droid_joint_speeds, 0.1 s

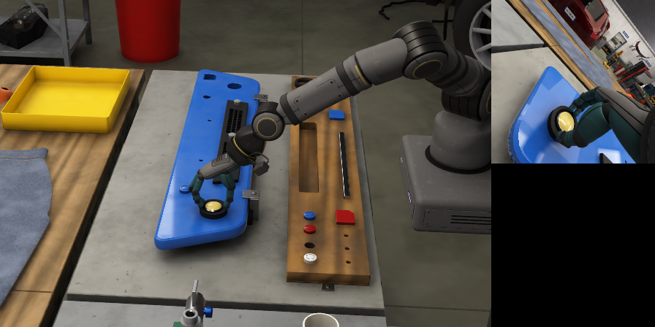R joints -53 49 -43 91 46 17 -8, 585 180 53, 2 1 -100, 100 0 2, 39, tips 12 12 104, 17 64 105, 4 64 104. Torso joints 526. Base. Camera 454 1587 969, 4 -86 -50, -100 -6 2

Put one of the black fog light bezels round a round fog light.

[-0.19, -0.20, -0.28, 0.02, -0.16, 0.26, 0.13, 0.51, 0.000, 0.000, 0.000, 0.000, 0.000, 0.000, 0.000, 0.000, 0.000, -0.001, 0.000, 0.000, 0.00]
